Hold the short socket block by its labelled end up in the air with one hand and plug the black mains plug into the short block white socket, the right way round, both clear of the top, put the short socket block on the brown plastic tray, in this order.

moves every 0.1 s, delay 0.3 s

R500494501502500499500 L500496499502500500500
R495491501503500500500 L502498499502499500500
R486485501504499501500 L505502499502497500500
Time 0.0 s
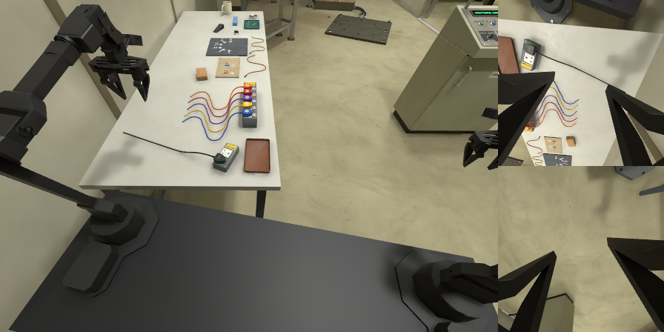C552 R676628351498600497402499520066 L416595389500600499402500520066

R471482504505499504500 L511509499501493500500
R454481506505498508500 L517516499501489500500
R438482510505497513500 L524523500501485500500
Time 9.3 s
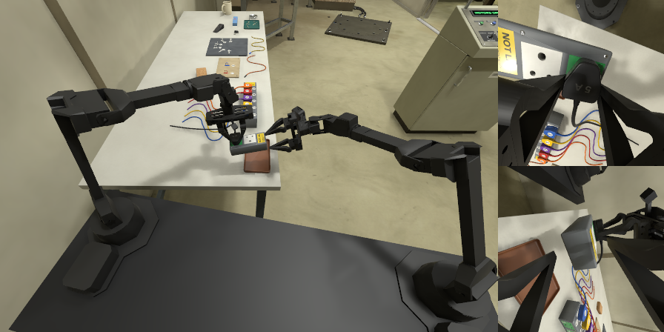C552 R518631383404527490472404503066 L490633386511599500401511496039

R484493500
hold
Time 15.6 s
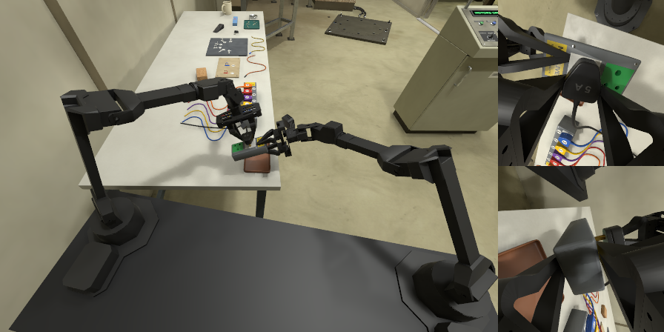C552 R511640385404527490472404504034 L501636389527596499404527496039

L505504497
hold
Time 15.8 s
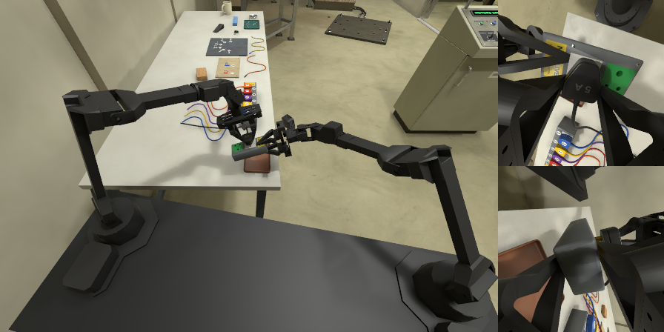C552 R511640385404527491472404505034 L501637389527596498404527496039

hold
hold
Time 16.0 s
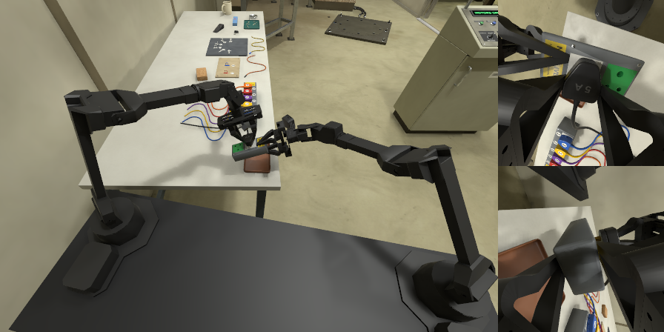C552 R511641385404528491472404505034 L502638389528596499404527496039

R496472499504499505500 L505501497501501498500
R496465499505499506500 L505502497501501496500
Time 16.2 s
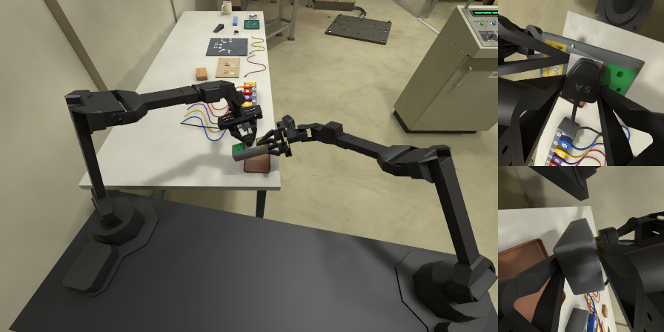C552 R511641385404528491472404505034 L502638389528596499404528496039

R494456497506498508500 L505505496
R491447494507497510500 L503507494
R487438492508497512500 L502508493
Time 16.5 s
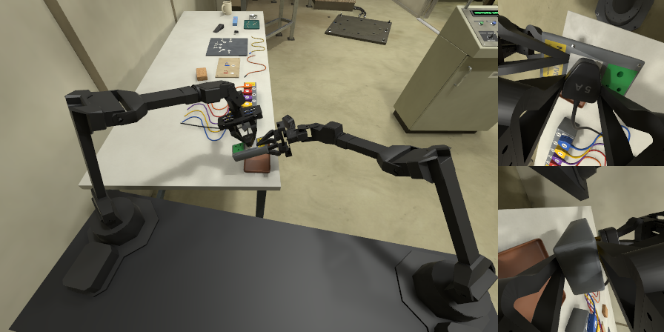C552 R511641385404528491472404505034 L502638389528596499404528496039

R485430490509497513500 L501512492499501499500
R483423489509497514500 L501514491
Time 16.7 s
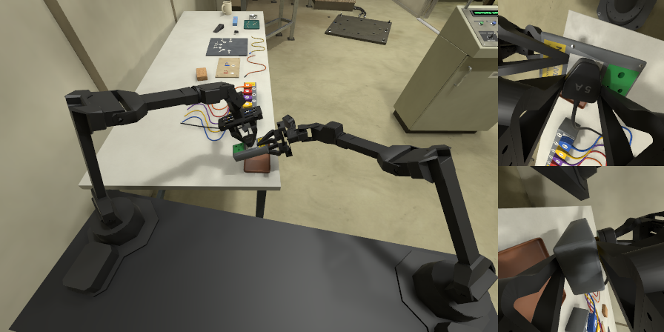C552 R512641385405528491471404504034 L503639390530596499404529497039

R482417488510496515500 L501516491498502501500
R482414488510496516500 L501516491
